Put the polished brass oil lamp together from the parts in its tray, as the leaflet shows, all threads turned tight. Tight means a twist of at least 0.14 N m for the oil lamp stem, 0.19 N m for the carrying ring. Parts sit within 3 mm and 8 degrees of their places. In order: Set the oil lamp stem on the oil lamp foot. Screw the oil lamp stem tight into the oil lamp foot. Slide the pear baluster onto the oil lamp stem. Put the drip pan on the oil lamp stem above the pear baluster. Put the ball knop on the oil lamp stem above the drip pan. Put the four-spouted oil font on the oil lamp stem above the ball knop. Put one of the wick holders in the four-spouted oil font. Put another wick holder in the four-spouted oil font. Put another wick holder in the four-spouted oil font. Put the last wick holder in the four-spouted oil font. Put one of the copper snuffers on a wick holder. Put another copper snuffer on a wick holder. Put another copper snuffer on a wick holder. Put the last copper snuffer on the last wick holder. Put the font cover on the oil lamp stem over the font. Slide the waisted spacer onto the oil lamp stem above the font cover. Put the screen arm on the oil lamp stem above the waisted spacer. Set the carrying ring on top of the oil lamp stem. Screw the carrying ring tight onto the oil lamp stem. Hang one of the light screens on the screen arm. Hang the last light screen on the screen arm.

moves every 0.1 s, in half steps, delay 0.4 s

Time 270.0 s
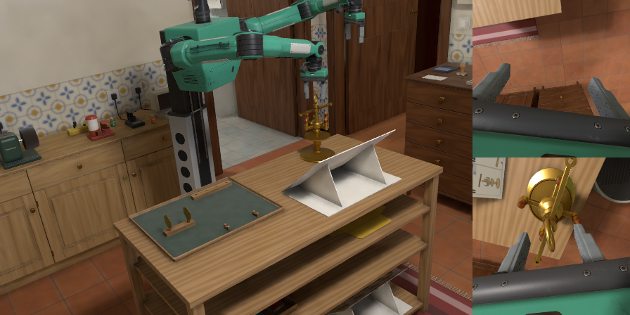C523 R577658755499600500411500546062e508581696 L636609815499600500472500596110e590577892

R498498500500390500500
R496498501500390500500
R496498501500390500500e502508502
R496498499500392500500
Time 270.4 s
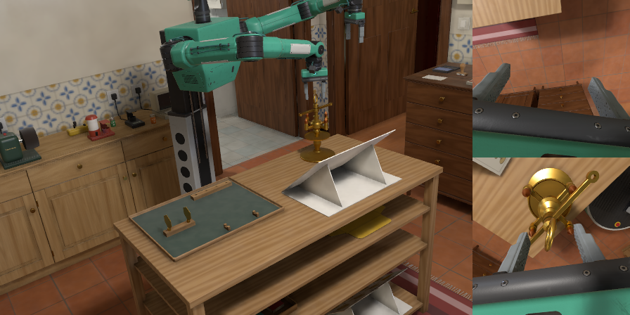C523 R577658754499600500400499496062e508583696 L636609815499600500472500596110e590577892

R498498498500392500500
R498500500500390500500
R498500500500390500500
R496498501500390500500
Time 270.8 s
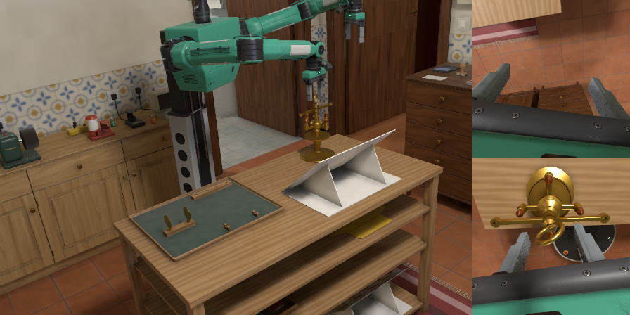C523 R577658755499600500434499425062e507585695 L636609815499600500472500596110e590577892

R496496499500390500500
R496498499500390500500
R496498501500390500500
R496498501500390500500e505504505
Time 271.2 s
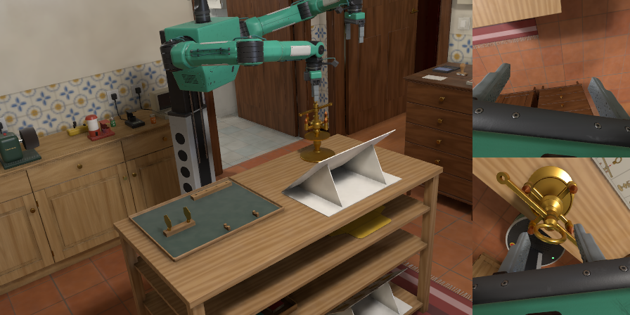C523 R577658755499600499508499400062e508587695 L636609815499600500472500596110e590577892

R498498500500392502500
R498498500500390502500
R498498498500390500500
R496500499500390500500
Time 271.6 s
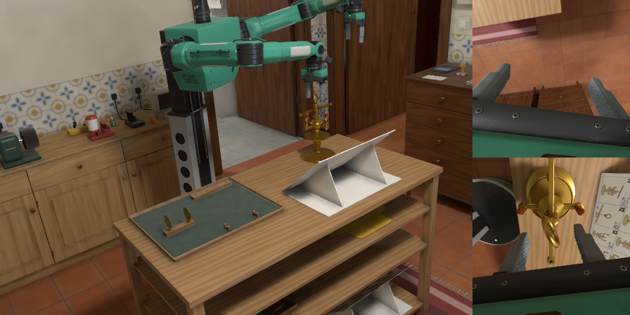C523 R577658755500600499578500437062e507588694 L636609815499600500472500596110e590577892

R496498499500392500500
R496498501500390500500
R496498501500392502500
R496498501500390502500e503500504
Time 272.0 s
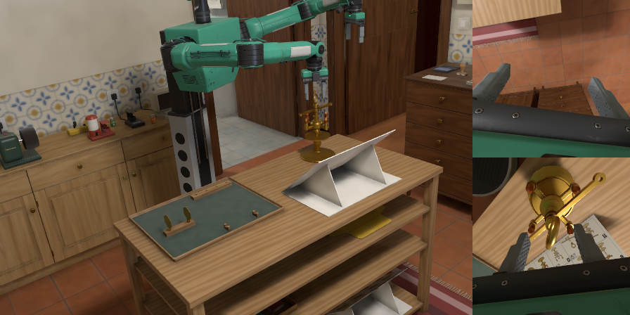C523 R577658755499600499599501513062e507589694 L636609815499600500472500596110e590577892

R498498500500390500500
R498498498500390500500
R496498499500392500500
R496498499500398500500
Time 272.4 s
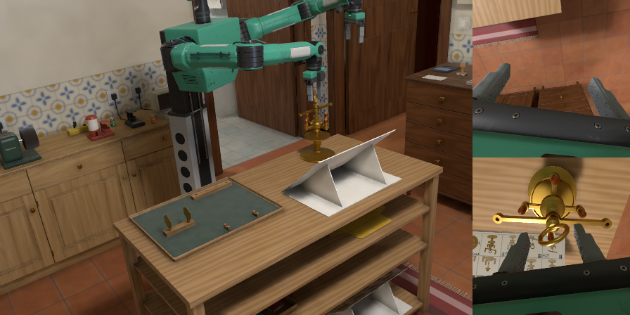C523 R577658755499600499559501581062e507590694 L636609815499600500472500596110e590577892

R496498501500436500500
R498498500500476500500
hold
hold
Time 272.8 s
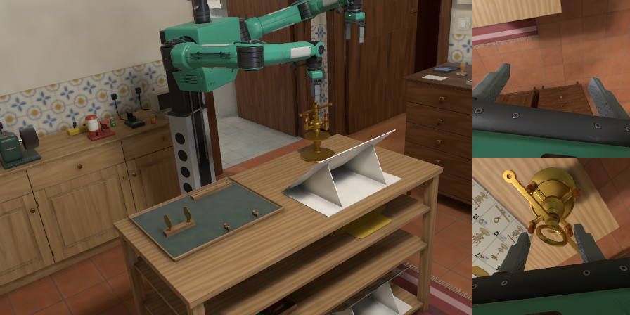C523 R577658755499600500482500598062e507591694 L636609815499600500472500596110e590577892

R496498499500500500460
R496498499500500500460
R496498501500500500460
R498498500500500500464
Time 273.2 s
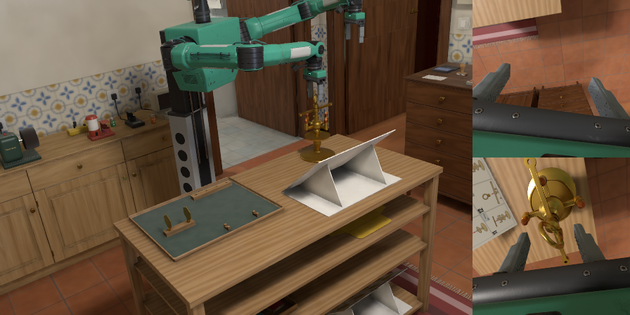C523 R577658755499600500455500589062e507591694 L636609815499600500472500596110e590577892

hold
hold
R496498499500504500500
R496500499500516500500
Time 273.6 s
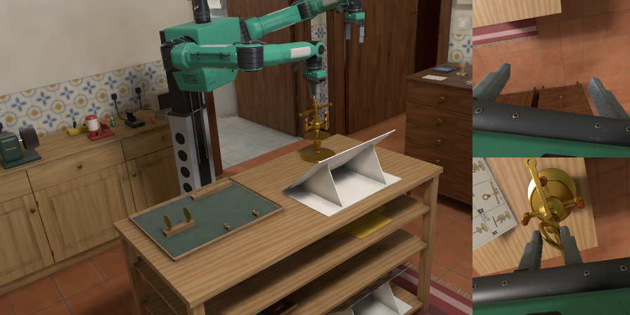C523 R577658754499600499455500589021e507591694 L636609815499600500472500596110e590577892

R498500500500534498500
R498500500500564498500
R498500498500592498500
R498500498500604498500
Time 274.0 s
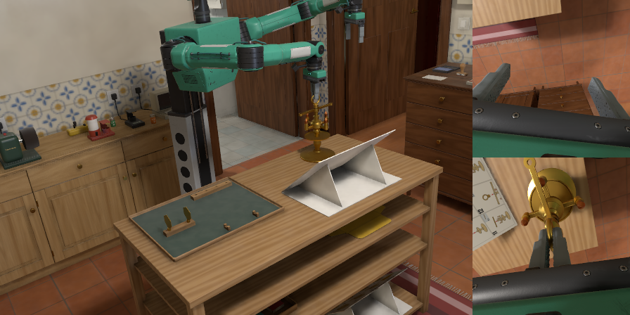C523 R577658755499600499456500590006e507591694 L636609815499600500472500596110e590577892

R498500498500606498500
R497500496500606498500e505494505
R497500496500608498500
R497500496500608498500
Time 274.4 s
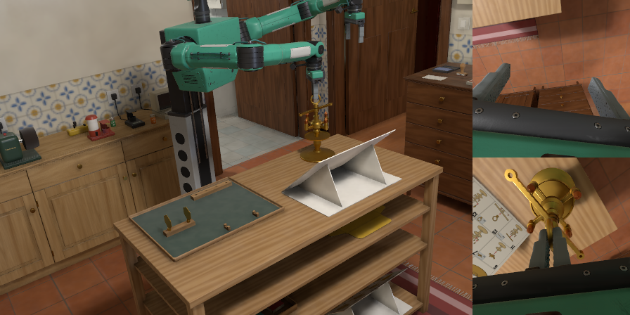C523 R577658755499600499499501600006e507591694 L636609815499600500472500596110e590577892

R497500494498606498500
R495500495498608498500
R495500495498608498500
R495500493500608500500
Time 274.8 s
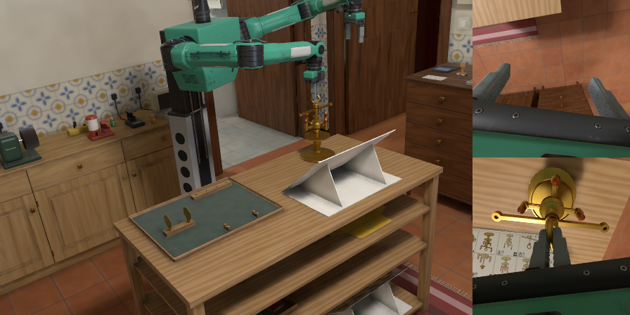C523 R577658755499600500570501572006e507590695 L636609815499600500472500596110e590577892

R493500493500606500500
R493500493498606500500
R493500493498606500500
R491500495498608500500e503488506
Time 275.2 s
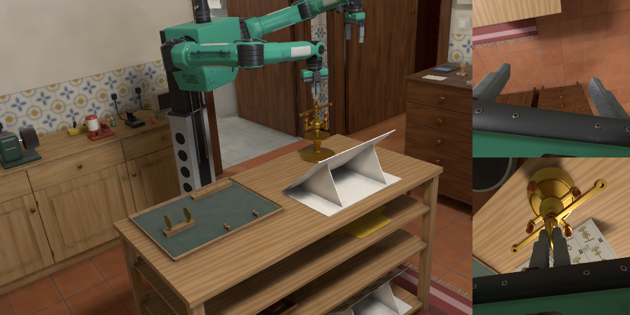C523 R578658755499600500600501501006e508589695 L636609815499600500472500596110e590577892

R491500495498608500500e503488506
R489500495498606500500
R489500495500606500500
R490500497500608500500
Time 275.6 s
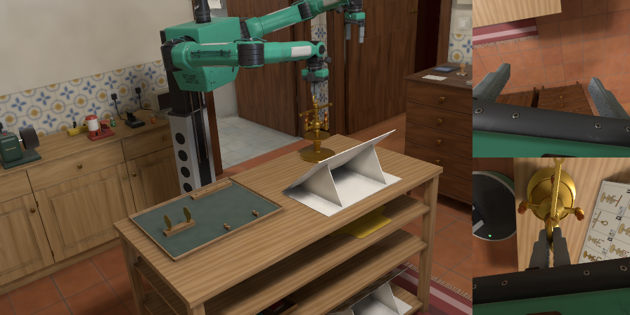C523 R578658755499600500571500430006e508588695 L636609815499600500472500596110e590577892

R490500497498608500500
R490500499498608500500
R490500499500606500500
R492500499500606500500
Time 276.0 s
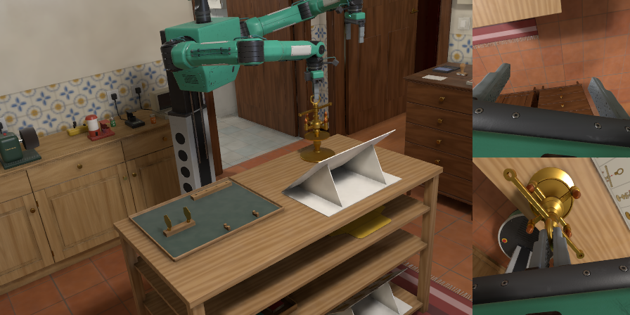C523 R578658755500600500501500400006e507586695 L636609815499600500472500596110e590577892

R490500499500606500500
R490500501500608500500
R492500501500608500500
R492500501500608500500
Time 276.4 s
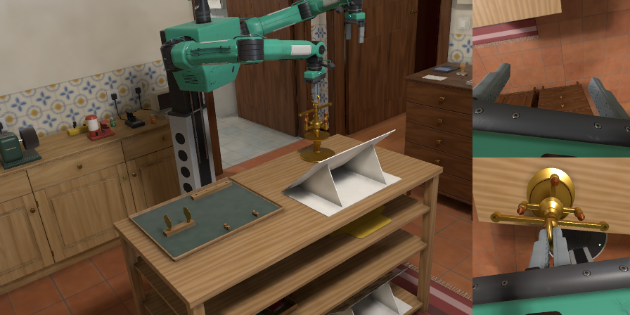C523 R578658754500600500429499429006e508585695 L636609815499600500472500596110e590577892

R492500501500600500500
R494498501500562500500
R494498501500522500500
hold
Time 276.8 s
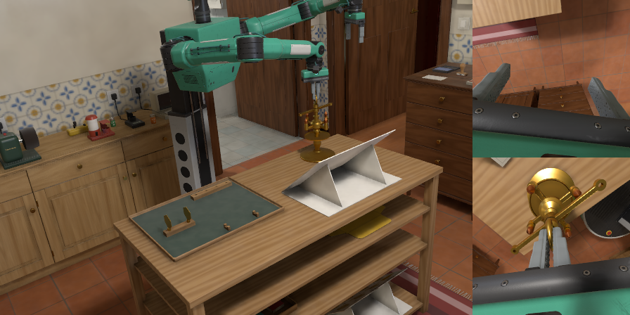C523 R578658754500600500400500500006e507583695 L636609815499600500472500596110e590577892

hold
R494498501500500500540
R496498501500500500540
R496498501500498500540
